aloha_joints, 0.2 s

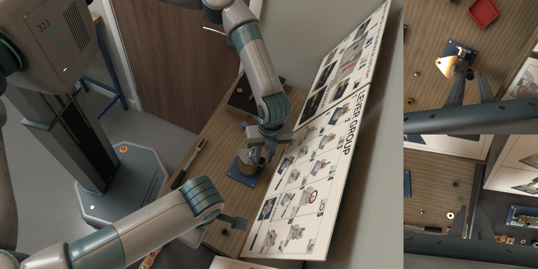R joints 77 52 -86 100 -99 85 -120, 609 -329 166, 0 0 -100, -20 -98 0, 24. L joints 90 0 -119 57 103 -62 166, 737 -28 119, 8 -2 -100, 93 35 7, 28. Torso joints 846. Base. Camera 661 -497 903, -16 54 -83, 96 29 0
[1.574, -0.001, -2.074, 0.993, 1.800, -1.090, 2.891, 0.22, 1.347, 0.901, -1.497, 1.739, -1.727, 1.490, -2.097, 0.19, 0.846, 0.000, 0.000, 0.000]

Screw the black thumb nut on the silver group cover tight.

[1.572, -0.004, -2.073, 0.987, 1.801, -1.094, 2.886, 0.15, 1.347, 0.901, -1.497, 1.738, -1.727, 1.490, -2.097, 0.19, 0.846, 0.000, 0.000, 0.000]
